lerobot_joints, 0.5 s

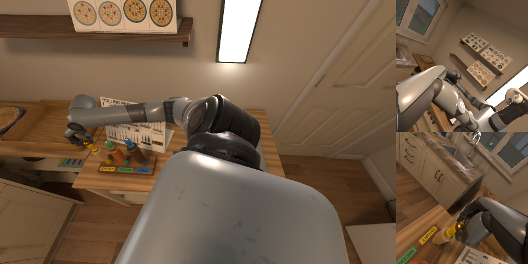R joints 35 43 -34 82 53 -55 1, 680 -240 268, -1 0 -100, 89 46 -1, 18, tips 16 29 123, 25 65 124, 6 63 123, -13 40 60. L joints 16 60 68 114 -38 102 -105, 168 293 835, -27 -93 -24, -96 28 -1, 96, tips 17 13 122, 29 -106 123, 6 -107 125, -18 -107 121. Torso joints 870. Base. Head -71 54. Camera 73 -70 835, 19 -56 -81, -95 -32 0
{"right_j1.pos": 34.9, "right_j2.pos": 42.5, "right_j3.pos": -34.3, "right_j4.pos": 81.6, "right_j5.pos": 53.3, "right_j6.pos": -55.2, "right_j7.pos": 0.8, "right_grip.pos": 19, "right_thumb_x.pos": 15.9, "right_thumb_y.pos": 29.3, "right_thumb_z.pos": 122.6, "right_index_x.pos": 25.1, "right_index_y.pos": 64.7, "right_index_z.pos": 124.1, "right_middle_x.pos": 5.6, "right_middle_y.pos": 63.2, "right_middle_z.pos": 123.1, "right_ring_x.pos": -13.2, "right_ring_y.pos": 40.3, "right_ring_z.pos": 60.3, "left_j1.pos": 16.5, "left_j2.pos": 59.7, "left_j3.pos": 67.9, "left_j4.pos": 114.0, "left_j5.pos": -38.4, "left_j6.pos": 102.1, "left_j7.pos": -104.6, "left_grip.pos": 100, "left_thumb_x.pos": 16.9, "left_thumb_y.pos": 12.7, "left_thumb_z.pos": 121.9, "left_index_x.pos": 29.1, "left_index_y.pos": -106.0, "left_index_z.pos": 123.5, "left_middle_x.pos": 5.6, "left_middle_y.pos": -106.9, "left_middle_z.pos": 124.6, "left_ring_x.pos": -18.0, "left_ring_y.pos": -107.0, "left_ring_z.pos": 121.0, "t1.pos": 870.1, "forward.pos": 0.0, "left.pos": 0.0, "turn_left.pos": 0.0, "pan.pos": -71.4, "tilt.pos": 54.0}

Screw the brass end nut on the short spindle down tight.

{"right_j1.pos": 33.0, "right_j2.pos": 27.5, "right_j3.pos": -32.9, "right_j4.pos": 79.7, "right_j5.pos": 7.1, "right_j6.pos": -77.2, "right_j7.pos": 65.3, "right_grip.pos": 3, "right_thumb_x.pos": 19.9, "right_thumb_y.pos": 55.4, "right_thumb_z.pos": 113.2, "right_index_x.pos": 24.1, "right_index_y.pos": 49.2, "right_index_z.pos": 119.4, "right_middle_x.pos": 5.6, "right_middle_y.pos": 52.1, "right_middle_z.pos": 119.5, "right_ring_x.pos": -13.3, "right_ring_y.pos": 41.4, "right_ring_z.pos": 57.2, "left_j1.pos": 16.4, "left_j2.pos": 59.7, "left_j3.pos": 67.9, "left_j4.pos": 113.9, "left_j5.pos": -38.5, "left_j6.pos": 102.1, "left_j7.pos": -104.7, "left_grip.pos": 100, "left_thumb_x.pos": 16.8, "left_thumb_y.pos": 12.6, "left_thumb_z.pos": 122.0, "left_index_x.pos": 29.1, "left_index_y.pos": -106.0, "left_index_z.pos": 123.5, "left_middle_x.pos": 5.6, "left_middle_y.pos": -106.9, "left_middle_z.pos": 124.6, "left_ring_x.pos": -18.0, "left_ring_y.pos": -107.0, "left_ring_z.pos": 121.0, "t1.pos": 869.9, "forward.pos": 0.0, "left.pos": -0.1, "turn_left.pos": 0.0, "pan.pos": -71.3, "tilt.pos": 53.9}
